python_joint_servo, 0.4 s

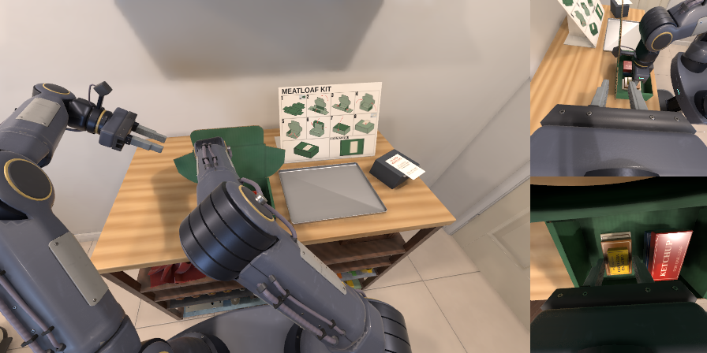R joints -66 65 -57 79 35 69 11, 472 68 55, 0 0 -100, 0 -100 0, 50. L joints 2 35 -20 56 45 102 -104, 550 214 260, -1 -82 -57, -100 0 2, 35. Torso joints 470. Base. Head -8 47. Camera 52 -9 624, 67 -10 -73, -14 -99 0
right.servo_j([-1.158, 1.134, -1.001, 1.374, 0.606, 1.198, 0.184])
right.gripper.move(0.050)
left.servo_j([0.034, 0.612, -0.346, 0.975, 0.785, 1.773, -1.818])
left.gripper.move(0.035)
torso.move(0.470)
base.move(0.000, 0.000, 0.000)
head.move(-0.140, 0.821)

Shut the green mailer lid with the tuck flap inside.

right.servo_j([-1.167, 1.122, -1.009, 1.367, 0.594, 1.213, 0.193])
left.servo_j([0.038, 0.619, -0.345, 0.969, 0.787, 1.773, -1.820])
